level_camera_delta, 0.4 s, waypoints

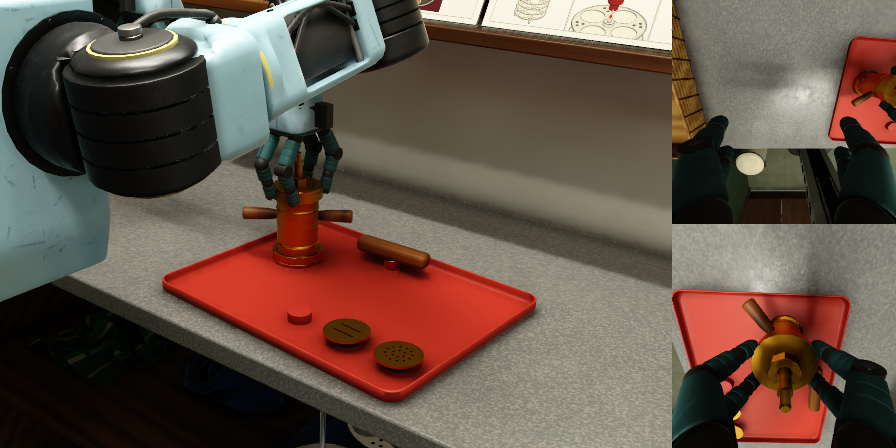R -43 392 1078, 0 100 0, 63 0 77, 51, tips 20 -33 130, 19 35 131, -19 32 131, -19 -31 131. L -250 267 1192, 0 100 0, 79 0 -62, 112, tips 19 66 131, 19 -66 131, -19 -66 131, -19 66 131. Camera 502, 1 38 92, 100 -2 0

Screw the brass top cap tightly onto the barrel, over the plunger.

R499505503500626500485t498535487i503446469m503448469r503551470 L500501501500500500500
